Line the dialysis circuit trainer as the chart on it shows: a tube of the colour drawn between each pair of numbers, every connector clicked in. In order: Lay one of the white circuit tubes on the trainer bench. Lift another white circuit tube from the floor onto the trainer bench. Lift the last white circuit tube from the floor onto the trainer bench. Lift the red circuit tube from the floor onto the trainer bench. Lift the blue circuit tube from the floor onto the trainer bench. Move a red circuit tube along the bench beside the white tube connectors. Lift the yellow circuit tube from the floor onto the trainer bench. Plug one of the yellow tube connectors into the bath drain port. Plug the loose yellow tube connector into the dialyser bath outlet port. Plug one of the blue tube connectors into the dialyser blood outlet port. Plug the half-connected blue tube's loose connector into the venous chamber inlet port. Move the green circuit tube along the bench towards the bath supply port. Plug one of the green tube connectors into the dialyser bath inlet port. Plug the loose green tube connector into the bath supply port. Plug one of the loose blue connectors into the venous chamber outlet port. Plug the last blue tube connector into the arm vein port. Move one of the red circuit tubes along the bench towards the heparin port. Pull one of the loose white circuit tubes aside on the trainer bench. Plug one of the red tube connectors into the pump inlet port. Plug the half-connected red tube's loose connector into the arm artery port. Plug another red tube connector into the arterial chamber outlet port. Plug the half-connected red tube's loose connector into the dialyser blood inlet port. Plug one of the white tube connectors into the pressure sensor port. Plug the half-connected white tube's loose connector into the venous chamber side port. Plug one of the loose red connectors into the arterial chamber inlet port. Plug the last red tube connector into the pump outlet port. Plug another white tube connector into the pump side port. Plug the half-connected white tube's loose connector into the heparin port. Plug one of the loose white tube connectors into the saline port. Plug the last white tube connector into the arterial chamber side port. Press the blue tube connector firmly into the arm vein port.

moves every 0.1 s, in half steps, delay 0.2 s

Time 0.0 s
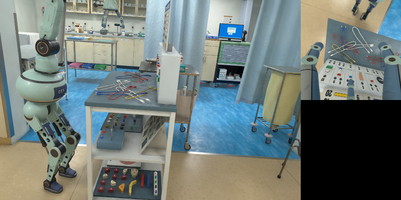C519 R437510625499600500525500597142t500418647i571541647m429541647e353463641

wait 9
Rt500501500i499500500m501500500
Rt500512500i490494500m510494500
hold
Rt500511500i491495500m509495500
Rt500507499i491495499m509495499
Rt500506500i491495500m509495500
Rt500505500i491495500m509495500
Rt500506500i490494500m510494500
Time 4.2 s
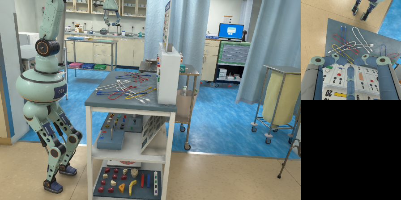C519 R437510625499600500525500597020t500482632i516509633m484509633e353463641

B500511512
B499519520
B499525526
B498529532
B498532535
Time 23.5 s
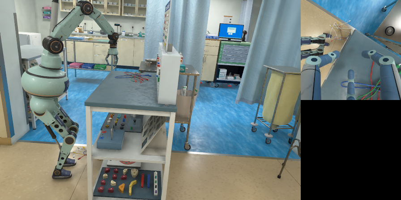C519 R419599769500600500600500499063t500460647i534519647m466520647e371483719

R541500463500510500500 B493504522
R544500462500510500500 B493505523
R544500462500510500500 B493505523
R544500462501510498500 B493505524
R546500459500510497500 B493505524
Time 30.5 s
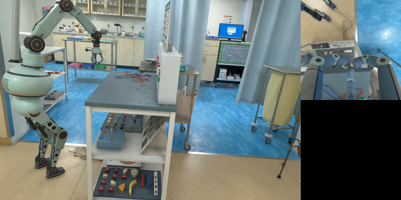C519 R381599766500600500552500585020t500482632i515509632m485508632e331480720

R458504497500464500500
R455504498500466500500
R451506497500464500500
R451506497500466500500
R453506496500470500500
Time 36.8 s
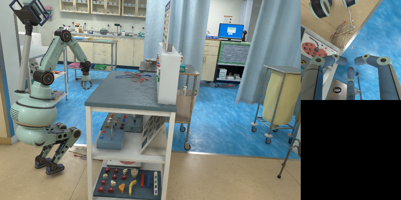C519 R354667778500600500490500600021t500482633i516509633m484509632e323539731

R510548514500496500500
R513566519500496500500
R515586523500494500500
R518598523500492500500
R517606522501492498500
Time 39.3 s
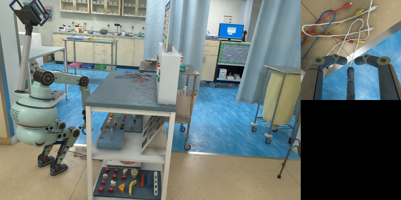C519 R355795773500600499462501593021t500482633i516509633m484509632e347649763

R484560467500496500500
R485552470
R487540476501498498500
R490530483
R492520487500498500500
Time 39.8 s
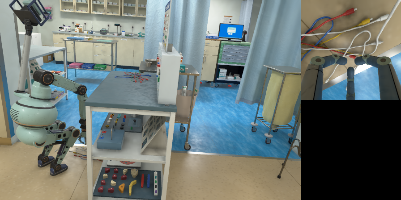C519 R350812764500600499459501591021t500482633i516509633m484509632e344664757

R496510492
hold
hold
R496506499500498500500
R490512497500496500500
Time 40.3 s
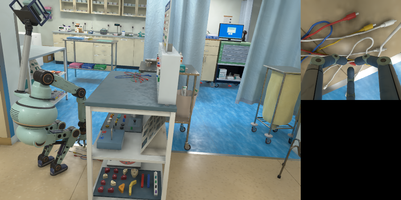C519 R349816762500600499458501591021t500482633i516509633m484509632e343667755

R485524497500494500500
R485534497500492500500
R487540498500492500500
R490542497500492500500
R494540498
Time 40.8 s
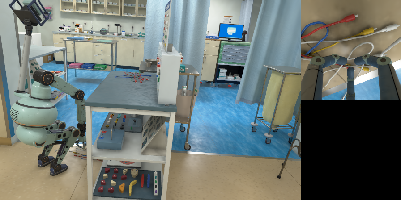C519 R346823761500600499452501588021t500482633i516509633m484509632e339674752

R497534500503496500500
R498528499
R500522500
R500516500
R500510500
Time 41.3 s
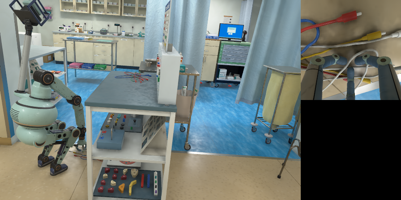C519 R345832761500600500450500586021t500482633i516509633m484509632e334684746

Rm499501502
R497506498m498502503
Rm498502504
R498506496
Rm497503505
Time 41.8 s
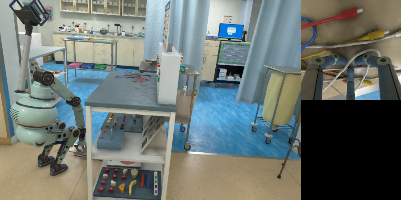C519 R345833761501600501450500586020t500481633i516509633m485508630e333685745

Rt500505500i496497500m501501504
Rm501500503
Rt500505500i496497500m499501503
Rt500504500i495497500m497502503
Rt500504500
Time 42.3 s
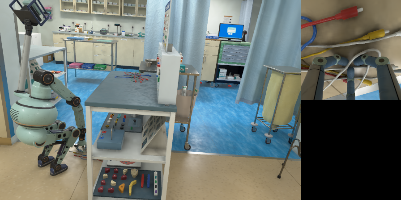C519 R345833761501600501450500586013t500486633i512507633m487507630e333685745

Rt500504500i495498500m497502503
Rt500504500i496498500
Rt500505500i496498500
Rt500505500i496497500
Rt500505500i496497500m497502503
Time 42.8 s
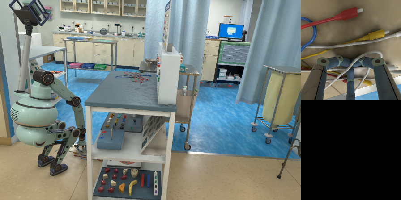C519 R345833761501600501450500586006t500492633i507504633m485508630e333685745

Rt500505500i495497500
Rt500506499i495496499
Rt500506499
Rt500504498i496496498
Rt500505496i494495495m502499500
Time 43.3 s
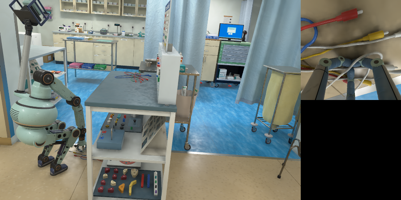C519 R345832761500600500450500586005t500494634i506505634m485509631e334685745

Rt500508493i490492491m506496497
Rt500511492i487491489m509495495
Rt500510493
Ri490490491m506497497
hold
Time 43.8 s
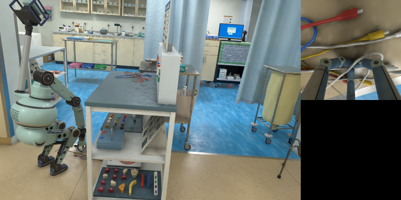C519 R345833761500600500450500586000t500496632i503506632m489506628e333685745

hold
hold
hold
hold
hold
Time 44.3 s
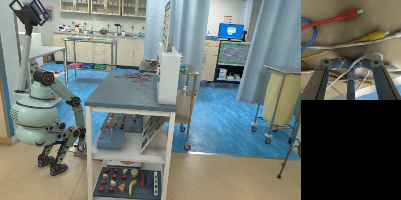C519 R345833761500600500450500586000t500496632i503506632m489506628e333685745

R498498499
R500492500
R500484503
R502476504
R502482501
hold
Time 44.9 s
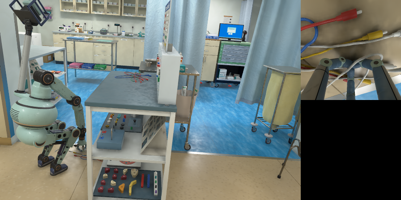C519 R345830761500600500450500586000t500496632i503506633m489506629e335681748

hold
hold
hold
hold
hold
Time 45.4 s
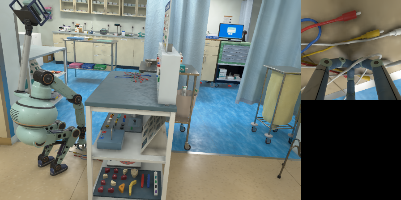C519 R345829761500600500450500586000t500496632i503506633m489506629e336681748

hold
hold
hold
hold
hold
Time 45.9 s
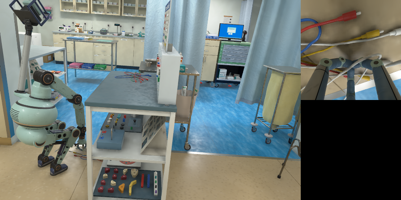C519 R345829761500600500450500586000t500496632i503506633m489506629e336681748

hold
hold
hold
hold
R500494503
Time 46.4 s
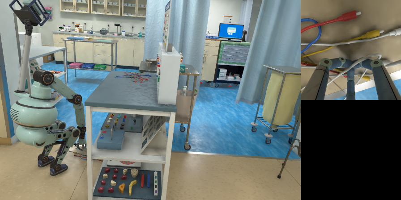C519 R345829761500600500450500586000t500496632i503506633m489506629e336681748

R502488504
R502484504
R503480502
R504472505
R504468505
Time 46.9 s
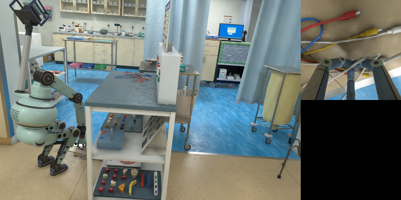C519 R345826762500600500450500586000t500496632i503506633m489506629e337678750

R504460508
R506456509
R507450510
R509446511
R509440511
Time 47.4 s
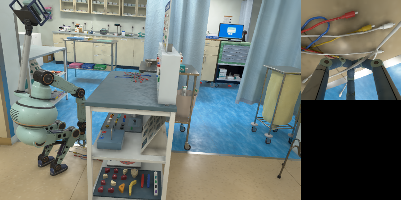C519 R347814764501600500450500586000t500496632i503506633m489506629e342665758

R509434511
R511428515
R510424517
R510418517
R512414518
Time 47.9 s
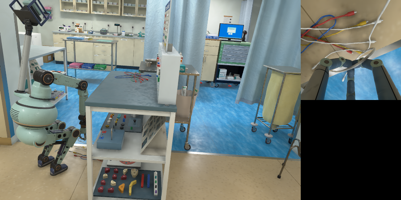C519 R350796768501600501450500586000t500496632i503506633m489506629e346646764

R513414516
R513414516
R512412518
R512410518
R512410518
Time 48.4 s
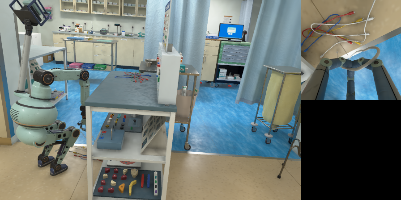C519 R352775772501600501450500586000t500496632i503506633m489506629e348627767

R511412515
R511412515
R510412514
R510412514
R508412513
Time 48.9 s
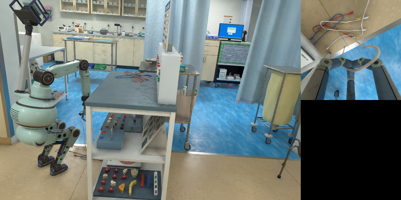C519 R356748777501600501450500586000t500496632i503506633m489506629e347599766

R508414513
R506416512
R506424509
R505428506
R505436506
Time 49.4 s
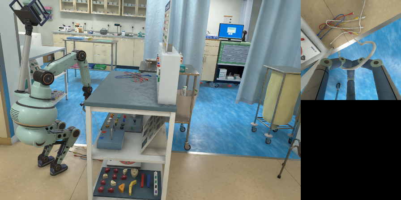C519 R358725780501600501450500586000t500496632i503506633m489506629e343578760

R504442505
R502450504
R500456503
R502462501
R502468501
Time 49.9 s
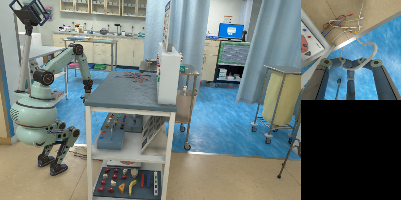C519 R358711781500600501450500586000t500496632i503506633m489506629e340568755

R500476500
R500482500
R500492500
hold
hold
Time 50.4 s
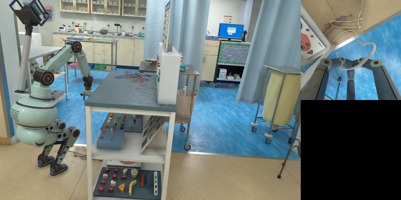C519 R359704781500600500450500586000t500496632i503506633m489506629e338562752

hold
hold
hold
hold
hold
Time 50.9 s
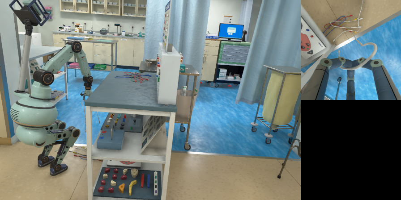C519 R359704781500600500450500586000t500496632i503506633m489506629e338562752

hold
hold
hold
hold
hold
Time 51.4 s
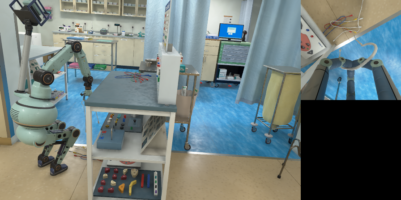C519 R359704781500600500450500586000t500496632i503506633m489506629e338562752

hold
hold
hold
hold
hold
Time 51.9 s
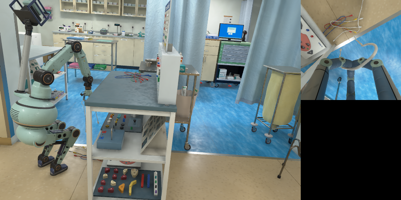C519 R359704781500600500450500586000t500496632i503506633m489506629e338562752

hold
hold
hold
R500498500
R500490500500502500500
R502482501500504500500
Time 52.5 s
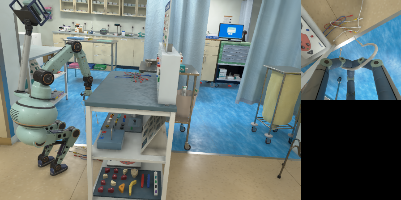C519 R359704781500600500450500586000t500496632i503506633m489506629e338562751

R500474503500504500500
R500468503501504498500
R500460503501506498500
R500452503501508498500
R499446504503510500500
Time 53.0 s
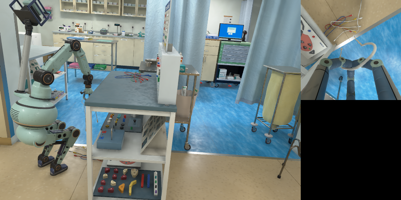C519 R359697782501600501453500588000t500496632i503506633m489506629e335556748

R499438504504510498500
R502432504504512498500
R500424503504514498500
R500418503506516499500
R501410506507518497500
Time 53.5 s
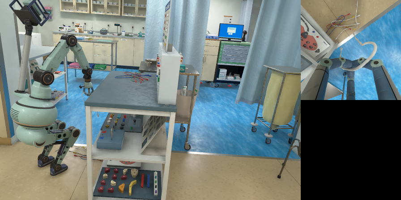C519 R359681783503600504462498592000t500496632i503506633m489506629e328545738

R502404504508520496500
R502396504510522497500
R502390504510524497500
R502384504511528498500
R503382502514528498500
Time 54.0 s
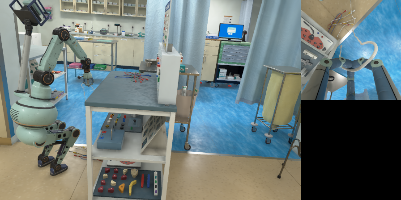C519 R359655784507599511480491597000t500496632i503506633m489506629e317533722

R504380501514530498500
R506382499514532498500
R506382499517532497500
R507384497518534498500
R508386496517534500500
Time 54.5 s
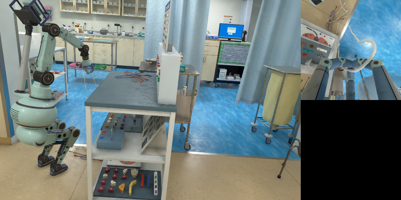C519 R361622785515597521507478597000t500496632i503506633m489506629e305526704

R511386495519536501500
R511390495520536499500
R512388494522538501500
R513388492523540502500
R517394490523540502500
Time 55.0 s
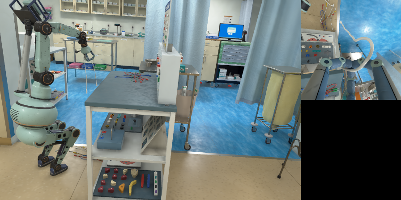C519 R364591784524592532538461584000t500496632i503506633m489506629e297525693

R518396488523540502500
R519396487526540501500
R519402487528540502500
R523402485529542504500
R524406483529542504500
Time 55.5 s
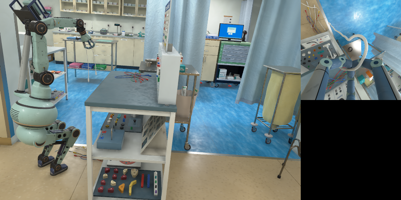C519 R369562781536584541566446553000t500496632i503506633m489506629e292525689

R527410480529544504500
R531412478529544504500
R532416476531544505500
R533422474532544503500
R535424471533546502500
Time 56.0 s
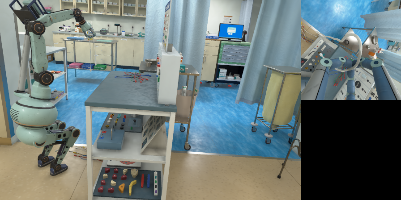C519 R376537776550574545581441507000t500496632i503506633m489506629e289525691

R538428468533544502500
R539434466535544503500
R541438463535546503500
R542444458533544502500
R544448455534544500500
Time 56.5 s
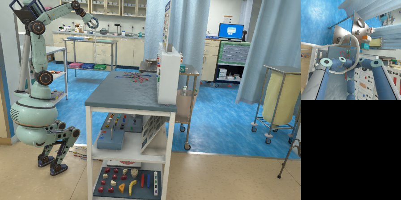C519 R387517768566562542575451456000t500496632i503506633m489506629e289525696

R546452452534546500500
R549458449534544500500
R549464444536544498500
R548466439535544495500
R551472435533544494500
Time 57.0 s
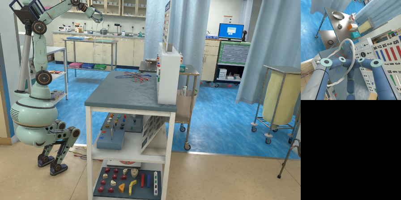C519 R398505756579553532552471420000t500496632i503506633m489506629e290525701

R554478428534544497500
R552486427532542496500
R549490427529540494500
R547496423527538492500
R544500424526536494500
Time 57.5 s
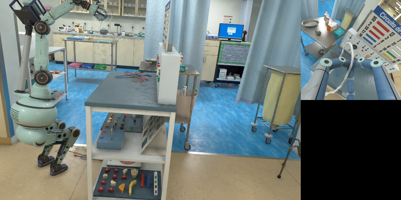C519 R414497736590542511511502401000t500496632i503506633m489506629e295526707

R542504427523532495500
R541506429519530494500
R534508431516526494500
R532508434516524494500
R528508439513522495500
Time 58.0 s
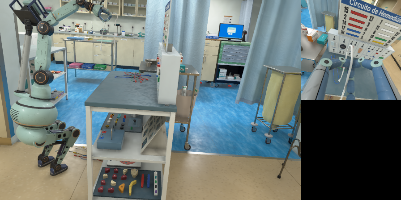C519 R426497715592537493482525405000t500496632i503506633m489506629e300527709

R526510442512520496500
R523512447511516495500
R519510452510514497500
R517508458507514497500
R517508463507512497500
